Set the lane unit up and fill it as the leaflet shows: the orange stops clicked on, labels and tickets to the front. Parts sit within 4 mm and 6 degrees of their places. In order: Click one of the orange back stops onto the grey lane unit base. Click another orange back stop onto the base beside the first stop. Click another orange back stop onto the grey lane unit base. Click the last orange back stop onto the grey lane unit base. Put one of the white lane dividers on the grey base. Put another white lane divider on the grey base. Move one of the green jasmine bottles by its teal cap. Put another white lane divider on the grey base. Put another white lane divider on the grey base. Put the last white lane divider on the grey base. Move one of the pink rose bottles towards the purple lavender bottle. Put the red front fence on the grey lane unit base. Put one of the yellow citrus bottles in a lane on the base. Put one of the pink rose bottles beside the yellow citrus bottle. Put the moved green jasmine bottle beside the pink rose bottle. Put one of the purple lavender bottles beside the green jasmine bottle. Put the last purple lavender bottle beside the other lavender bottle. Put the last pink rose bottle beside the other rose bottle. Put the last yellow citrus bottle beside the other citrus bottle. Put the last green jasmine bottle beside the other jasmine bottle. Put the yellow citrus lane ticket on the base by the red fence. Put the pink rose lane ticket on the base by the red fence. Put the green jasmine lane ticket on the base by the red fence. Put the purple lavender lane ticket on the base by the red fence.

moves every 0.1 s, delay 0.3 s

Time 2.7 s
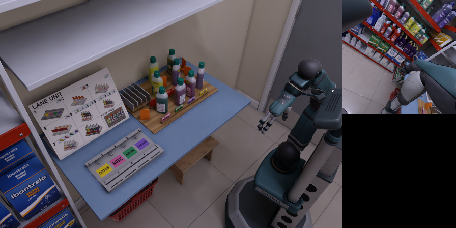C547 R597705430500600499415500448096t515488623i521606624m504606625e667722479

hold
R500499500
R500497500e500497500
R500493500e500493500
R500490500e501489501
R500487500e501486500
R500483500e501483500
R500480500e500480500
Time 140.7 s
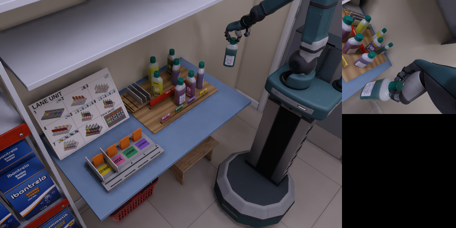C547 R582712588515597521418500557025t515525624i521565625m504565625e639602510

R464511451500483501500
R462512448500482501500
R461513446500482500500
R461513446499482500500
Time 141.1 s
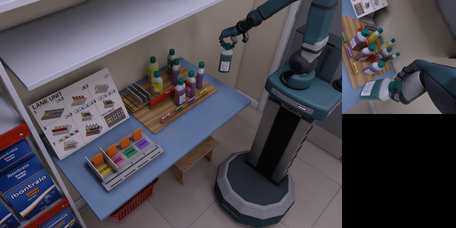C547 R572714575512597523410500543025t515525624i521565625m504565625e639602509

R462513445499482501500
R463512445499482501500
R465512444500482501500
R466512443499483501500
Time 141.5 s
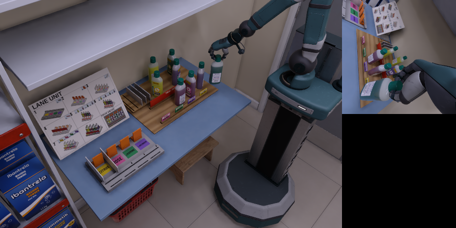C547 R557720555505596526402500519025t515525624i521565625m504565625e634602510

R467515443499484501500
R467518444499485501500
R467520445499486501500
R468520449499487501500
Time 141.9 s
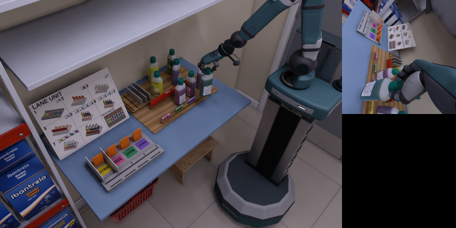C547 R543725535498596526400500495025t515525624i521565625m504565625e624604511

R470520453499488501500
R474519460499490501500
R479516467499493501500
R485513475499495501500
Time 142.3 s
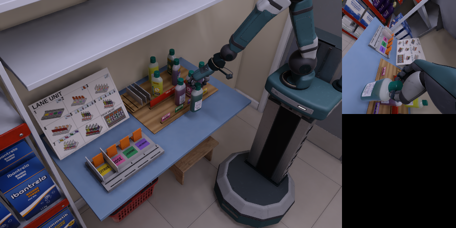C547 R529733514493597525403500475025t515525624i521565625m504565625e609608508

R490510483500497501500
R495506490500498500500
R498502496
hold
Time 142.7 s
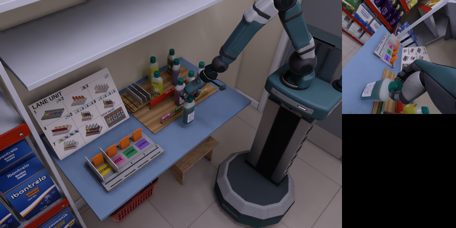C547 R520740501490597524407499465025t515525624i521565625m504565625e598614504

hold
R500499499
hold
R500499500
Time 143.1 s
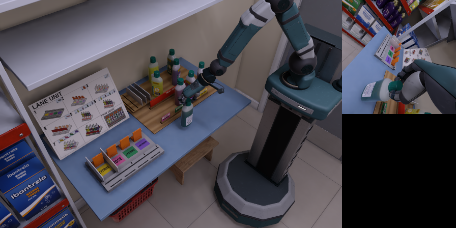C547 R519742499489597523407499463025t515525624i521565625m504565625e596615503

hold
hold
hold
R499507501t500515496
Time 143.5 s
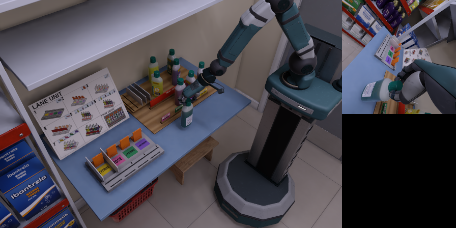C547 R519742498489597523407499463025t515525624i521565625m504565625e596615503

R499515501500501500500
R498518501
R498515501
R500508501
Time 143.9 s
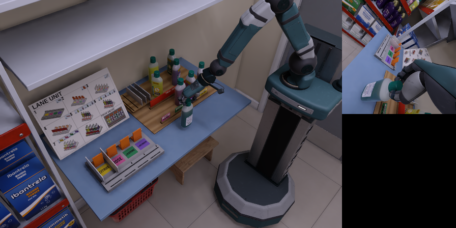C547 R519743498489597523407499463025t515525624i521565625m504565625e595616503

hold
hold
hold
hold
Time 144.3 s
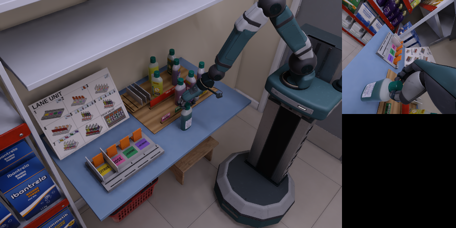C547 R518749499490597523407499464025t514525624i521565625m504565625e590620503

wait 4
R499499499
hold
hold
hold
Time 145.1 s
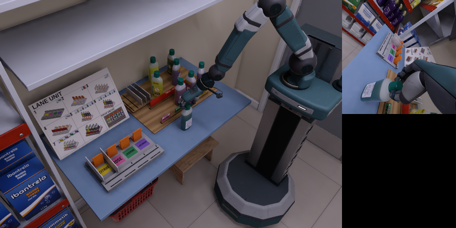C547 R518749499490597523407499464025t514525624i521565625m504565625e590620503

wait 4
R500500500t501508499i500495499m500497499
R500501500t499500500i500499500m500499500
Rt500498500i500502500m500502500
Rt500496500i500504500m500505500
Rt501491500i500512500m500512500
Ri500511500m500511500
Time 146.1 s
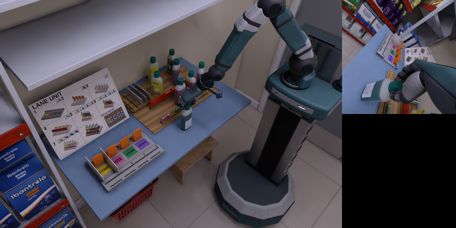C547 R518749499489597523407499463026t514524624i522565625m504565625e590620503

Rt501496500
hold
hold
hold
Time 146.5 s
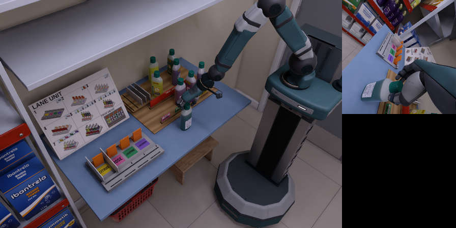C547 R518749499490597523407499463044t515517624i522575625m504575625e589620503

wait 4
R500493500
R500480500
R491475506502499500500
R473481517506496500500
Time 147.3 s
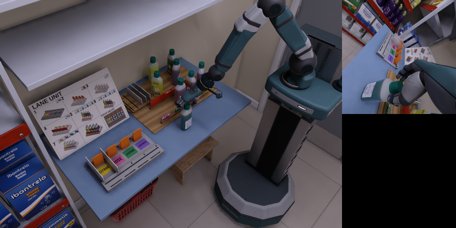C547 R518749499490597523407499463047t515516624i522578625m504578625e589620503

R458496526509494500500
R452512531510494500500
R452522532509495501500
R453526532509495501500
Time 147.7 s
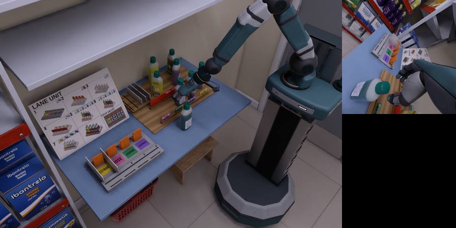C547 R511741503489595528408501460047t515516624i522578625m504578625e593617504

R452527531509495501500
R451527530509494500500
R450526530509494499500
R450525530509493499500
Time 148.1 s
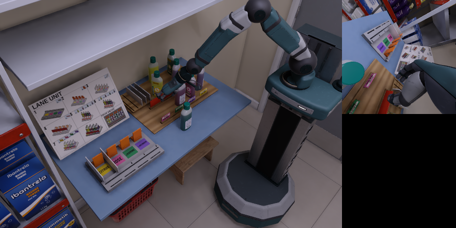C547 R491750516486591539412506454047t515516624i522578625m504578625e580629508

R451524528508493499500
R453523526508493499500
R461520522506494500500
R472516515504496500500
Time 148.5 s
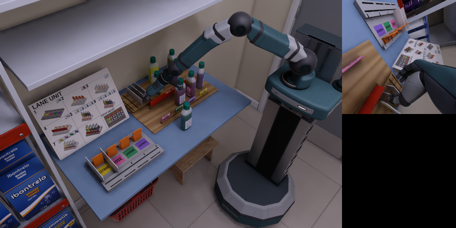C547 R470760529484586549416515447047t515516624i522578625m504578625e567647514

R484510508502498501500
R494505503501499501500
hold
hold
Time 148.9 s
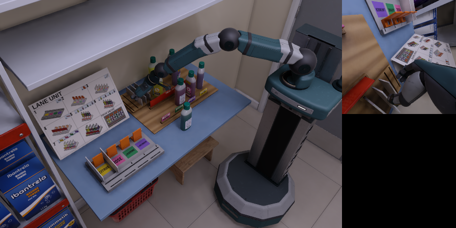C547 R456767537482582554420520443047t515516624i522578625m504578625e560667517

hold
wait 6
R498509502t500505500i500495500m500495500
R496518504
R495523505t500505500i500495500
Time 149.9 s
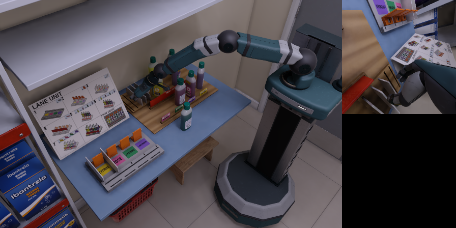C547 R455768538481582554420520443047t515516624i522578625m504578625e559670518

R495520504500501500500t500504500i500495500m500496500
R499516502i500495500m500496500
Ri500495500m500496500
Rt508501500i500495500m500496500
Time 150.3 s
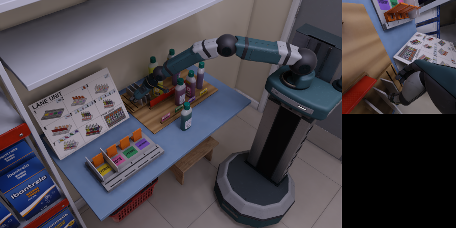C547 R454773539481582555420520443040t513519624i521573625m504574625e558676518

Ri500495500m500496500
Ri500495500m500496500
Rt508501501i500495500m500496500
Ri500495500m500496500
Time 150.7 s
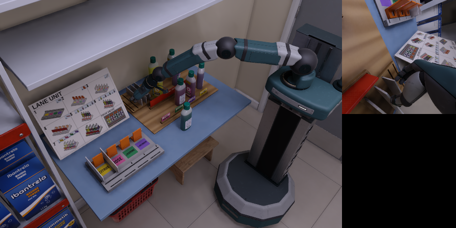C547 R454775540482582555420520443036t508517624i521567625m504569625e558679519

Ri500495500m500496500
Ri500495500m500496500
Ri500495500m500496500
Ri500495500m500495500
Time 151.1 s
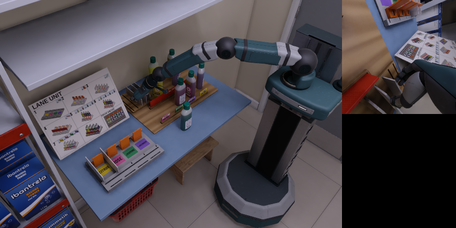C547 R453775541482581555420520443033t508515623i521561625m504564625e558679519

Ri500495500m500495500
Ri500495500m500495500
Rm500495500
Ri500499500m500495500
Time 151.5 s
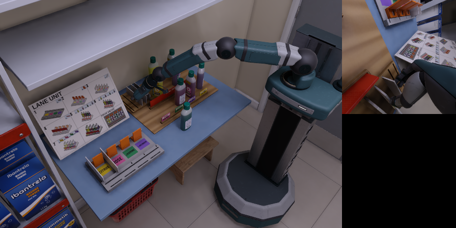C547 R453775541482581555420520443028t508514623i521556626m504559625e558679519

Rt507508500i499496498m500499499
Rt508523497i498487494m500496497
Rt510538491i497477489m501492495
Rt511547482i497471483m501489493
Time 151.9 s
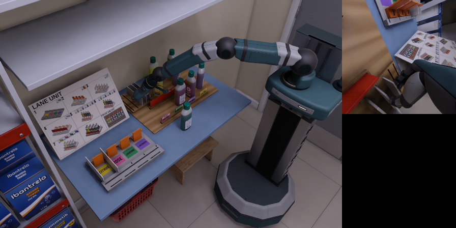C547 R453775541482581555420520443023t508514624i522552626m504553625e558679519

Rt511538484
Rm500493496
R500509496
R500505496
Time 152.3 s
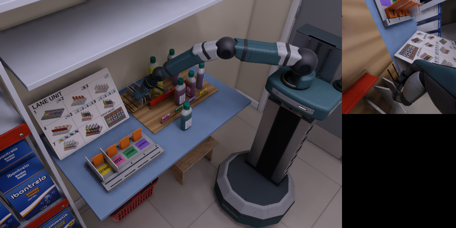C547 R453775540481581555420520444007t508526622i521548625m505548622e558679519

R500499496
R498490493500499499500
R495479491
R495466491500498500500i497475484
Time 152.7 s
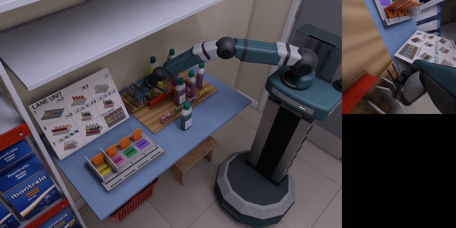C547 R453775541482582555420520444005t508528622i521548624m505548622e558678519

R499460492500499500500t507527487i498483489m500492497
R504463484498500501500t506519492i499489493m500494499
R509469471497500502500t503497504i502510504m499505504
R514477457497499503500t502497504i502510504
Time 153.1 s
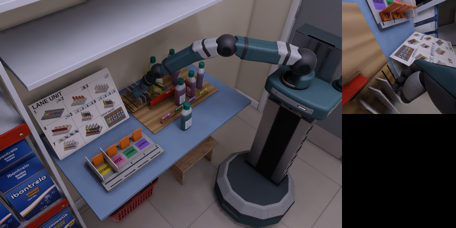C547 R452767539482582554420520443000t512539619i520541622m505546621e559673518

R518483449496497503500m499505503
R519488446496496503500t501500501
R519491445496496503500t501502500
R519492444496496504500t501502500
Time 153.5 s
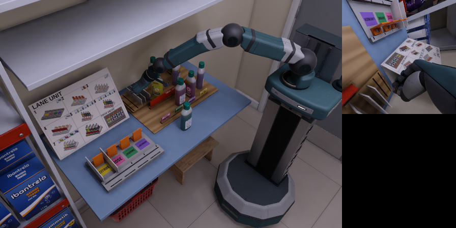C547 R455754528478583552420516442000t513538622i521549625m504550624e562658513

R519492445495496505500t501502501m501499500
R517492450495497504500i499499500
R514493459496497503500t500502501
R508496475t500504500
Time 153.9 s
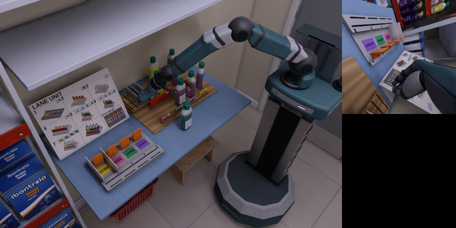C547 R462750505471584546423508436000t514538623i522552626m503552626e567647504

R503498490499499501500t502516494i498488495m500494497
Rt504527487i498481490m501490494
Rt504527486i498481490
Rt505527486i499481490m500491495
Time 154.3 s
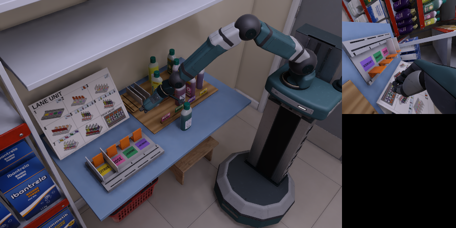C547 R468747489465585540426501433000t514540625i521552626m504551626e571641497

Rt503518491i499487494m499494497
Rt502510495i500492496m499497498
Rt501501499i501497499m501501500
Rt500497500i500500501m500502501
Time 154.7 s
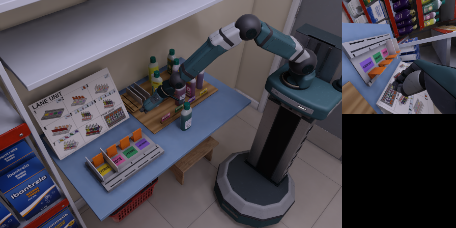C547 R468747488465585540426500433000t514545623i521550625m505549625e571641497

hold
hold
R498495510501501498500
R495492521502502497500t500498500i500502500m500503500
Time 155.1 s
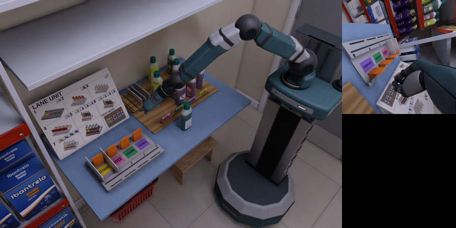C547 R468747488465585540426501433000t514543623i523551625m504550625e571641497

R490498536503503497500t500493501i501508501m500508500
R486509548504504497500t500490501i501513501m500511500
R485519554504504497500t501491501i500511500
R485524554504504497500i499506499
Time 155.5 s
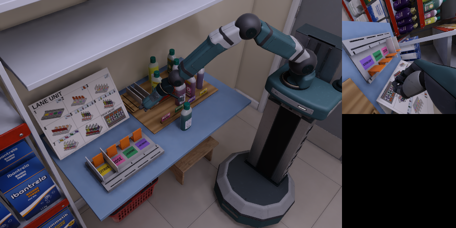C547 R467745492467585541425503434000t513541623i522551626m503551626e571641499

R486528553504503497500t501498500
R486530551504503496500t501500500i499500500m501500500
R487531548504502496500
R489529543504501497500
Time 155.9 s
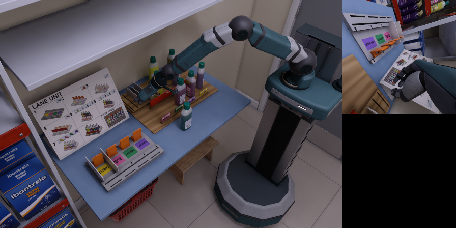C547 R462751513474584547422510439016t514531624i522563626m503561625e566649507

R492523532503501498500t500501501i499499500
R495517520502501499500
R498509509501500499500
hold
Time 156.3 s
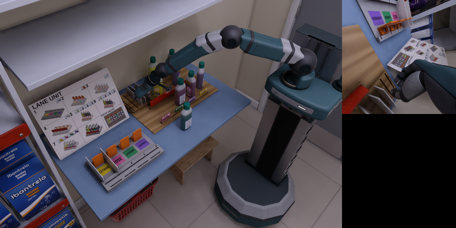C547 R456764532480582553421518442016t515531624i522563626m504562626e560664515

R500499501
hold
R500500500
hold
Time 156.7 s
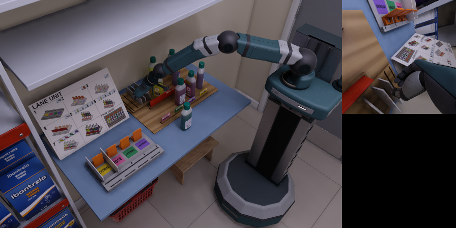C547 R455768538482582554421520443015t515532625i521562626m504562625e559670518

hold
R498509502t500506500i500494500m500495500
R496518504
R496523504500501500500t500506500i500493500m500494500
R496520504t500506500i500493500m500494500
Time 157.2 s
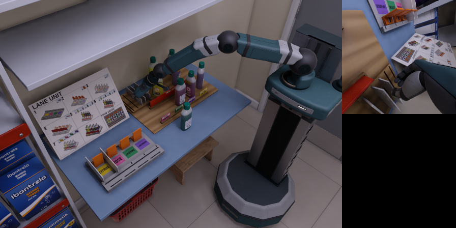C547 R455768538482582554421520443015t515532625i521562626m504561626e559670518

R498512502t500506500i500494500m500494500
Rt501509497i500493497m500498498
R500501500t504526488i499484492m500494496
Rt506540476i498475485m501488492
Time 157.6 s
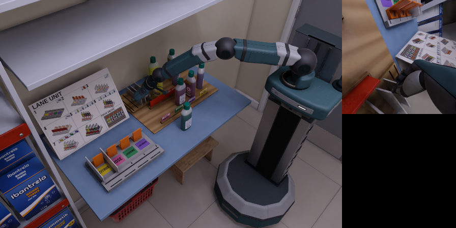C547 R453777540482582554420520443002t515538625i521555627m504555626e558679518

Rt507542473i497471483m501486492
Rt507542474i497471483m500485492
hold
R501500501
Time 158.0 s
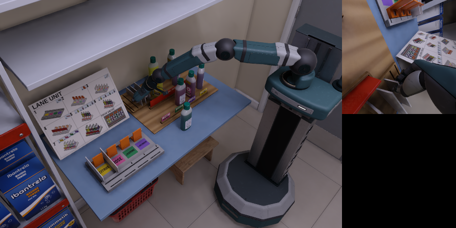C547 R453777540482582555420520443000t515541624i521553625m505554625e558680518

R501495501
R501490501
R498481499
R496475497500499500500
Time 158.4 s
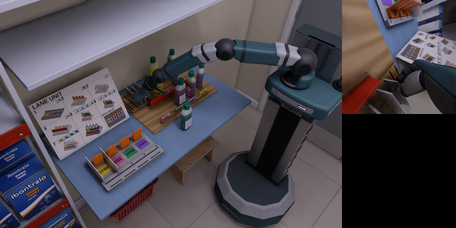C547 R453777539482582554420520443000t515541624i521553625m509554625e558680518

R496467496t508541474m496484491
R498463495
R504463486498500501500
R510469472497500502500
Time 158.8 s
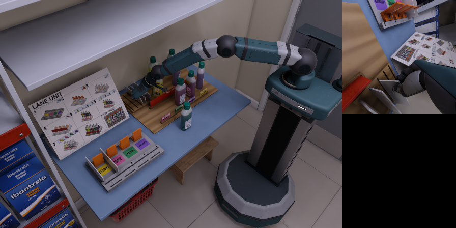C547 R452769538481582554421520443000t514541624i521552625m509554625e558676518

R515477458496499504500
R518484450496499504500
R519489446495498504500
R519491445495497503500
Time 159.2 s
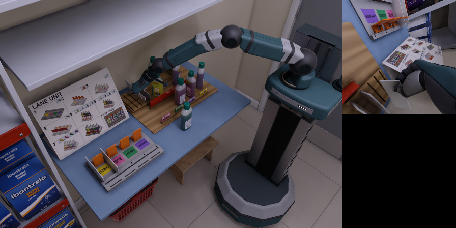C547 R454755530479583552420517442000t513541624i521553625m504555625e561662515

R519491445496496504500
R519490446496495504500
R518490451497495503500
R515492459497496503500
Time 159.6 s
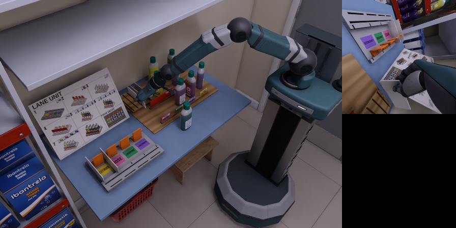C547 R462751508473585546422508438000t513541624i521553625m503555625e566649506

R508495475
hold
R500500499
hold
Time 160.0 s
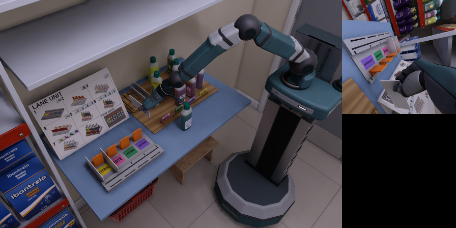C547 R468747489465585540425501433000t514541624i521553625m503555625e570642498

R501500499500500500500t511540474
hold
R500500500
hold
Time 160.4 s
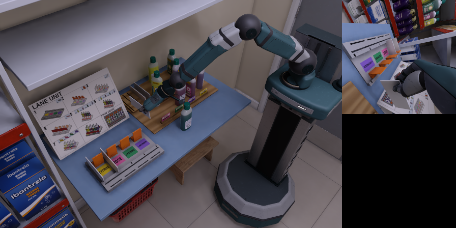C547 R468747488465585539426501433000t514541624i521553625m503555625e571641497

hold
hold
B504500500
B513500500
B527500500
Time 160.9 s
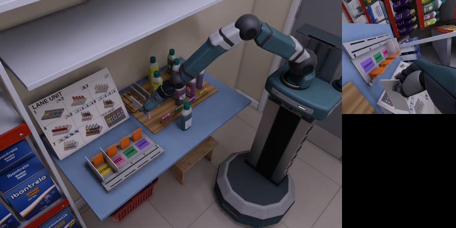C547 R468747488465585539426501433000t514542623i521553625m503554625e571641497

B541500500
B553500500
B560500500
B564500500
